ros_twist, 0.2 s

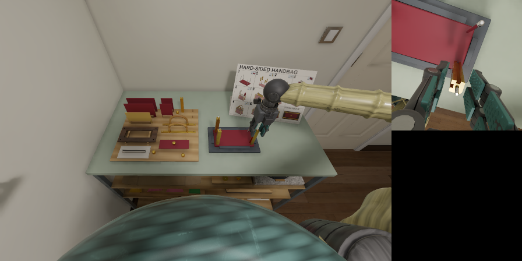R 551 -387 134, 0 0 -100, -16 -99 0, 35. Base. Head -10 51. Camera 126 -14 730, 62 -11 -78, -17 -99 0

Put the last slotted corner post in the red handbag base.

twist: {linear: {x: 0.047, y: 0.044, z: 0.157}, angular: {x: 0.00, y: 0.00, z: 0.00}}
gripper: {position: 0.035}
cmd_vel: {linear: {x: 0.000, y: 0.000}, angular: {z: 0.00}}
head: {pan: 0.00, tilt: 0.00}
